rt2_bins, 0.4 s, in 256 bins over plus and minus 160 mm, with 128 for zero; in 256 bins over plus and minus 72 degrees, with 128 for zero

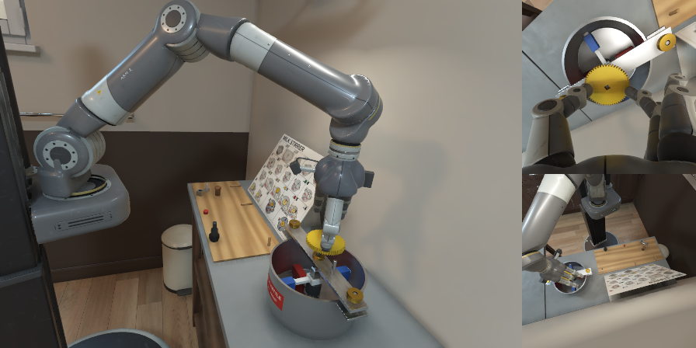R 484 -466 200, 0 1 -100, 78 63 1, 55, tips 0 -40 176, 30 105 172, 0 38 178, -30 100 175. Camera 24 -788 525, 58 73 -36, 80 -59 9

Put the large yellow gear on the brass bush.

0 124 132 115 128 128 128 187 128 128 128 128 128 128 128 128 128 128 128 128
